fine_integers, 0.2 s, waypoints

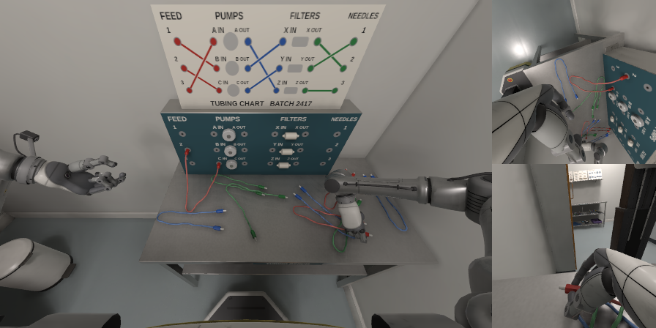R 380 -456 38, -22 -58 -78, -94 34 0, 1, tips 18 38 121, 19 63 123, 7 48 68, -11 46 61. L 446 358 340, 30 -95 0, 0 0 100, 17, tips 16 -28 122, 17 -74 123, 7 -47 80, -11 -44 71. Base. Head 0 46. Camera 135 0 686, 69 0 -72, 0 -100 0
38000,-45608,3801,14564,-20841,5064,126,1775,3842,12135,1936,6348,12310,718,4828,6780,-1073,4628,6051,44584,35819,33967,15575,2424,2423,1682,1590,-2751,12202,1740,-7374,12349,715,-4732,7967,-1070,-4359,7121,0,0,0,7,8017

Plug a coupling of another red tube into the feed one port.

38998,-41607,10801,15093,-18181,7412,0,2038,6244,11087,2363,3970,10841,719,4807,6778,-1071,4657,6053,44627,35925,33948,15718,2492,2453,1716,1619,-2722,12192,1760,-7452,12380,714,-4759,7951,-1071,-4360,7113,-30,-6,0,-74,7997
